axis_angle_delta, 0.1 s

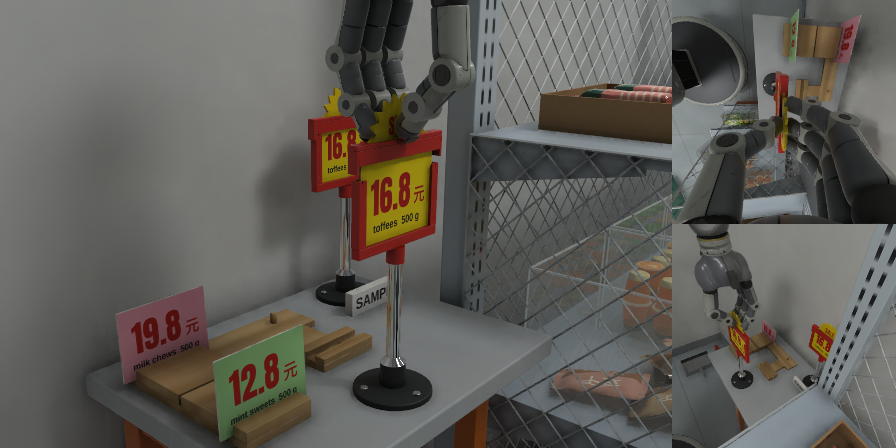R 497 -63 277, 12 -2 -99, 98 -14 12, 0, tips 0 -11 176, 30 9 178, 0 9 178, -30 9 178. Base. Camera 167 504 363, 55 -78 -28, -82 -58 0

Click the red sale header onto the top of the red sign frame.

position: 0.0 0.0 -0.5; thumb: 0.0 2.1 -1.1; index: 0.0 -1.2 -0.6; middle: 0.0 -1.0 -0.4; ring: 0.0 -1.2 -0.5
